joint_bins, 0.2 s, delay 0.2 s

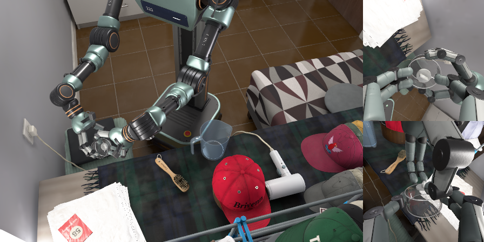R joints 55 -14 41 38 -74 -7, 705 82 892, 21 74 -63, 92 6 38, 60, tips 0 -38 145, 12 39 146, -12 39 147. L joints 45 1 65 43 -87 111, 701 95 904, 31 -66 -69, 13 -69 72, 38, tips 0 28 130, 12 -27 130, -12 -26 130. Torso joints 641. Camera 997 629 1828, -48 -31 -82, -52 86 -2

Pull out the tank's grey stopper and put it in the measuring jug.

128 128 128 128 128 128 91 128 128 128 128 128 128 128 128 128 128 128 128 128 128 128 64 128 124 128 128 132 128 128 132 128 128
